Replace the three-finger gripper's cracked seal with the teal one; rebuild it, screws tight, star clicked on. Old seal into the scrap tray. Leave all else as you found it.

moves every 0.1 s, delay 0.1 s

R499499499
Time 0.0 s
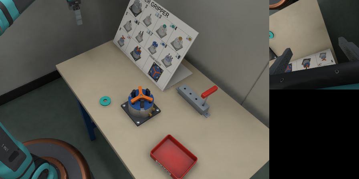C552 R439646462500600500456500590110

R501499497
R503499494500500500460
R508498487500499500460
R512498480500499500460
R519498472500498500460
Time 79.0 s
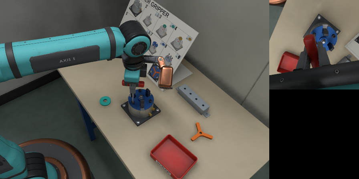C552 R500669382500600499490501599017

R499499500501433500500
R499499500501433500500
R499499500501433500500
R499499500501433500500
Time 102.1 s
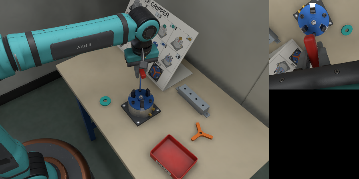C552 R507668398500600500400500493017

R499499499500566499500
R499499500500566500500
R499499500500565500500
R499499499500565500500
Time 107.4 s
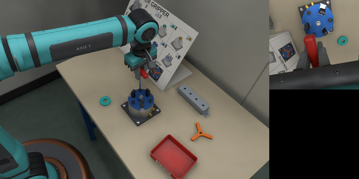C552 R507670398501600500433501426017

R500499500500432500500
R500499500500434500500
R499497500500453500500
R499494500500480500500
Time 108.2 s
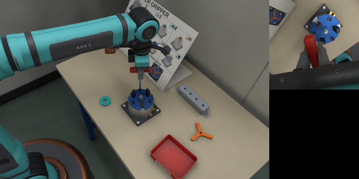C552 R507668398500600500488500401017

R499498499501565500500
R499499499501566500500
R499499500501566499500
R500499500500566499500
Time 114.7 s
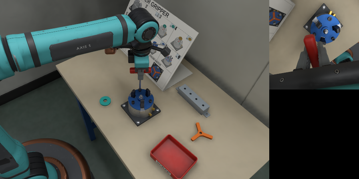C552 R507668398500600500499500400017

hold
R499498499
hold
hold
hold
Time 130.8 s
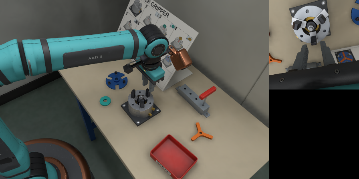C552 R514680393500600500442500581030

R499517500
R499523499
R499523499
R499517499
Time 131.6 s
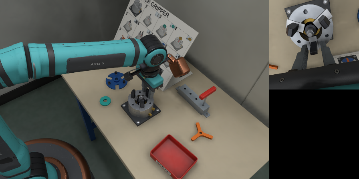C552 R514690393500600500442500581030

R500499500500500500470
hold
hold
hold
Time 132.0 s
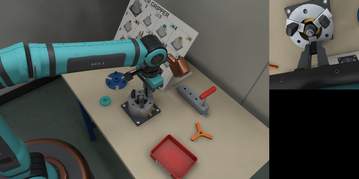C552 R515690393500600500442500581014

R499499499
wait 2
R499493500
R499485500
R499472500
R499463499
R499464499
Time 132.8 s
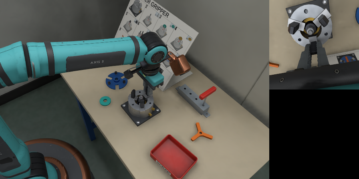C552 R515685393500600500442500581014

R500472499500499500500
R504484495500496500500
R509493489500493500500
R518501480500487500500
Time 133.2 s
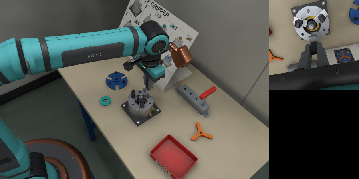C552 R515676392500600500440500580014

R525507472500482500500
R532517465500476500500
R535527460500474499500
R533538462500475499500
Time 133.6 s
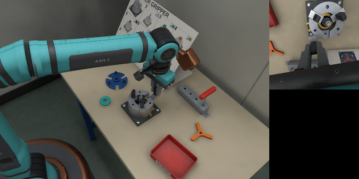C552 R525680383499600500423499564014

R528544468499479499500
R520544478499485500500
R512541486499491500500
R505531493
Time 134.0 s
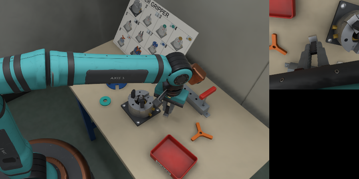C552 R534695372499600500410499544014

R501520497500498499500
R499511500
R499505500
hold
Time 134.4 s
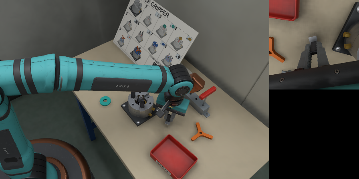C552 R535703371500600500409500541014

hold
hold
R499499500500500500516
hold
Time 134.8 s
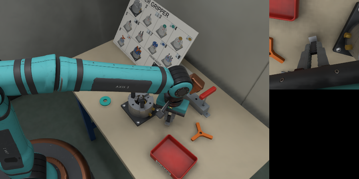C552 R535703371500600500409500541024

hold
hold
R499496501
R499490501
R499478500
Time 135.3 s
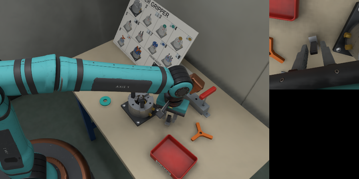C552 R535702371500600500409500541030

R499463500
R496452501500499500500
R491447503500496500500
R482451506500490500500
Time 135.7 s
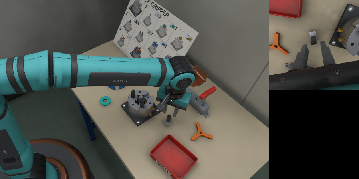C552 R534688371500600500408500540030

R471460509500484500500
R459473512500478500500
R451485515500474500500
R450495516500473500500
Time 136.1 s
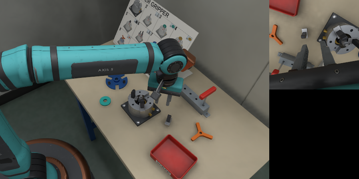C552 R522677375500600500401500517030

R456501514500476501500
R466505510500482501500
R479508506500489501500
R488508503501494500500
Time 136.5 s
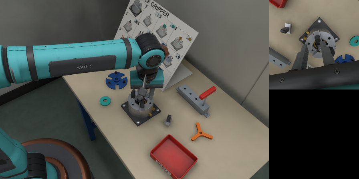C552 R509679379500600500400500492030

R495506501
hold
hold
hold
R499503499
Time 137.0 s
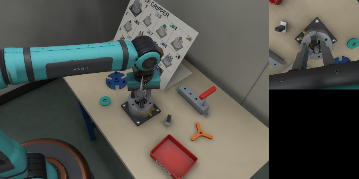C552 R508680379500600500400500490030

R499508499
R499517499
R499523499
R499523500
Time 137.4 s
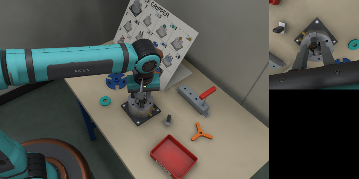C552 R508686379500600500400500490030

R499517500
R499509500
hold
hold
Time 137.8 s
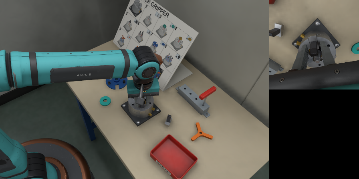C552 R508690379500600500400500490030

R499499500500500500470
hold
hold
hold
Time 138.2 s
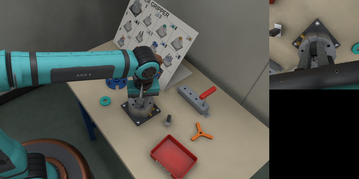C552 R508690379500600500400500490014

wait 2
R499491500
R499483500
R499471499
R497466499
R490472499
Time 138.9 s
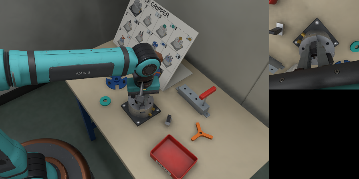C552 R508684379500600500400500490014

R481482500
R465493499
R452498499
R442505499
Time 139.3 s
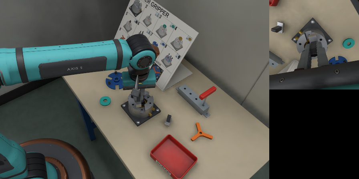C552 R501679379500600500400500490014

R440513499
R447527499
R458539499
R473546499
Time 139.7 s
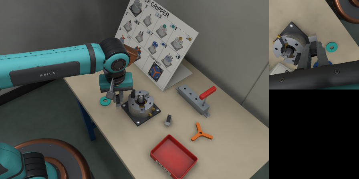C552 R481685379501600500400501490014

R486546499
R494536499
R497525499
R498513499
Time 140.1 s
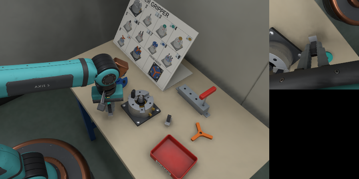C552 R476700378500600500400500490014

R499506500
R500502500
hold
hold
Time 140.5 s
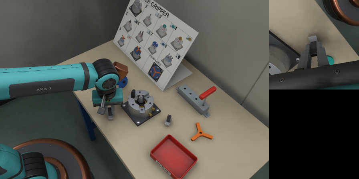C552 R476703379500600500400500490014

hold
R499499499500500500516
hold
hold
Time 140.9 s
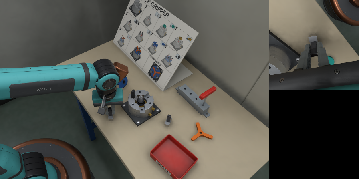C552 R476703378500600500400500490030

hold
R499496500
R499490500
R499478500
R499465500
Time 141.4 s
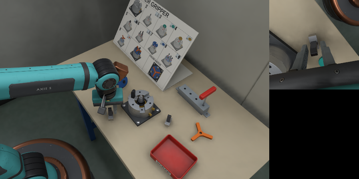C552 R476702378500600500400500490030

R502454501500497500500
R506448503500491500500
R514451508500481500500
R524460513500469500500
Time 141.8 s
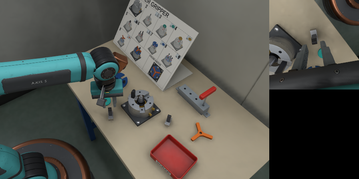C552 R477686379500600500401500484030

R534473519500456500500
R542486523499446500500
R543495524499445500500
R539501521500451500500
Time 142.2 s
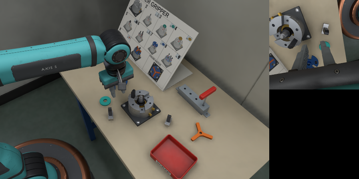C552 R489677386500600500423500436030

R528505516500463500500
R517508510500477500500
R508508505500488500500
hold
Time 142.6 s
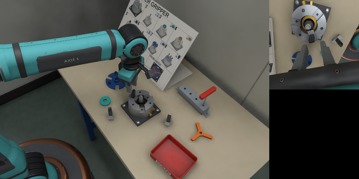C552 R499679391500600500456500410030

hold
hold
hold
R499504500
R499509499
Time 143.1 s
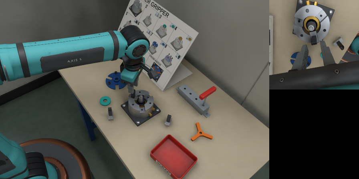C552 R500680392500600500458500409030

R499518499
R499523499
R499522500
R499517500
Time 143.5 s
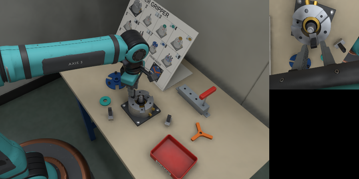C552 R500687391500600500458500409030

hold
hold
hold
R499499500500501500470
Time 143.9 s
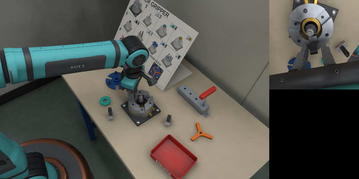C552 R500690392500600500458500409030

hold
hold
hold
hold
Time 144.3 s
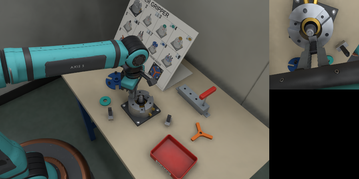C552 R500690392500600500458500409014

hold
R500494499
R500488499
R499475499
R499465500
R499459500
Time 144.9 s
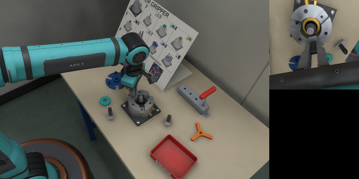C552 R500684391500600500458500409014

R501461500
R505470500
R511481501
R521491502
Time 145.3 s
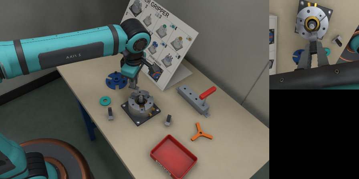C552 R501673392500600500458500409014

R531496503
R541501503
R548505504
R552514504
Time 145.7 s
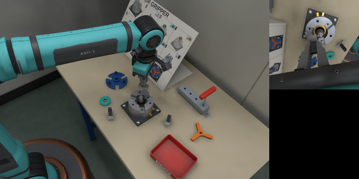C552 R514673393499600500458500409014

R553522505
R550532504
R545538503
R535543503
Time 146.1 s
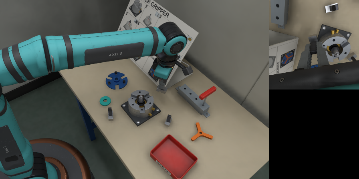C552 R533683395499600500458500409014

R526544502
R515540501
R507535500
R502525500
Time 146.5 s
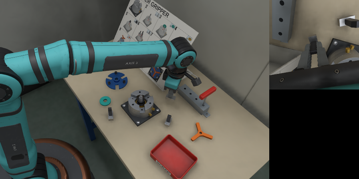C552 R540698396499600500458500409014

R499516500
R499508500
R499504500
R499502500
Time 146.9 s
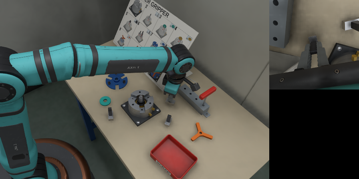C552 R540703396500600500458500409014

hold
hold
R499500500500500500516
hold
hold
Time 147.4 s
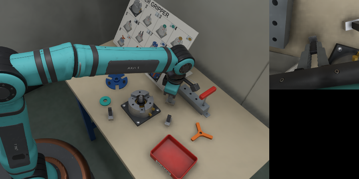C552 R540703396500600500458500409026

hold
R499497499
R499492499
R499483500
